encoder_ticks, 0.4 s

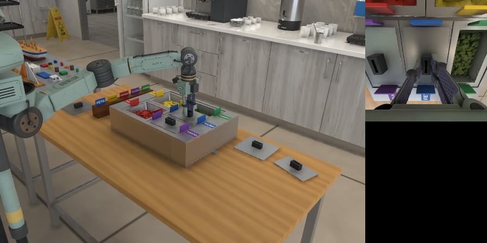R joints -12 101 86 54 -96 -99 46, 863 -181 146, 1 0 -100, 100 1 1, 19. Torso joints 603. Base. Camera -127 -1065 750, 66 61 -44, 68 -73 2
1913,3193,3029,2667,952,925,2569,19,603,0,0,2048

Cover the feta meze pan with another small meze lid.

1914,3191,3029,2667,953,926,2570,0,603,0,0,2048
